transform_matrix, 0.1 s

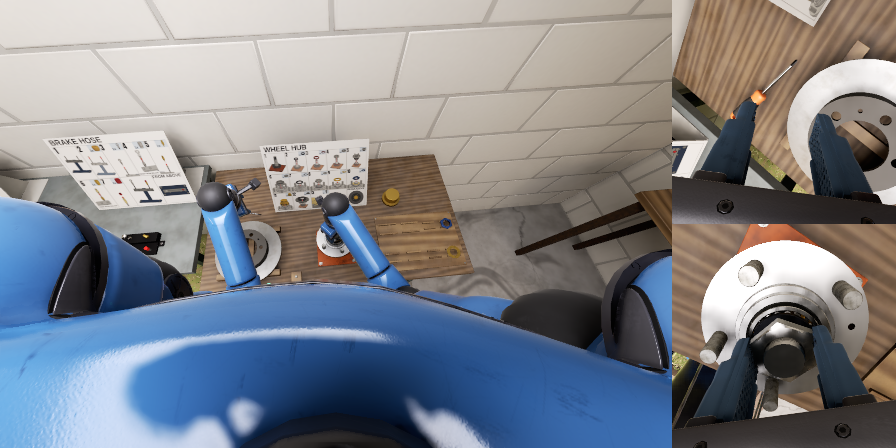R 386 31 141, 0 0 -100, 78 -63 0, 45. L 425 351 246, 39 15 -91, -77 -48 -41, 44. Base. Camera 89 6 917, 40 3 -92, 8 -100 0
right matrix: 0.625 0.781 0.000 0.386 0.781 -0.625 0.000 0.031 0.000 0.000 -1.000 0.141; gripper: 0.045
left matrix: 0.503 -0.771 0.390 0.425 -0.861 -0.484 0.154 0.351 0.070 -0.414 -0.908 0.246; gripper: 0.044
base: 0.000 0.000 0.000

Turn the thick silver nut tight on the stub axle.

right matrix: 0.622 0.783 0.000 0.386 0.783 -0.622 -0.001 0.029 -0.001 0.000 -1.000 0.141; gripper: 0.058
left matrix: 0.503 -0.771 0.390 0.425 -0.861 -0.484 0.155 0.350 0.069 -0.414 -0.908 0.247
